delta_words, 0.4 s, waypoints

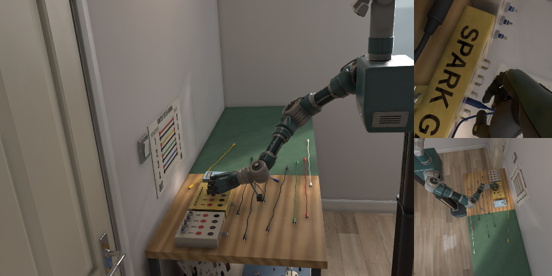R -46 782 1526, -64 37 67, -73 -1 -69, 5, tips 17 33 106, 18 61 107, 7 44 69, -10 41 63, -22 40 55. Base. Camera 851, -3 34 94, 100 8 0

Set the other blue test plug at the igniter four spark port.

R right 30 up 57 near 21 tipnear 3 cw 1 tipright 3 open 5t500496500i499504500m499500505r500500503l500500503 B500500500
